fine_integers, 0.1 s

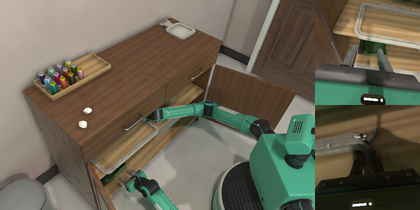R 751 -589 383, 55 -57 -60, -71 -70 1, 23. L 827 -106 425, 63 -62 -47, -71 -71 -1, 48. Camera 765 570 1652, -9 -70 -71, -100 6 6
75119,-58892,38255,23419,-9707,11550,2256,82719,-10632,42506,22209,-9296,13350,4759

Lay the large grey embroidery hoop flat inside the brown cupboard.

78206,-59487,37988,23419,-9713,11565,0,82724,-10573,42530,22205,-9313,13312,4759
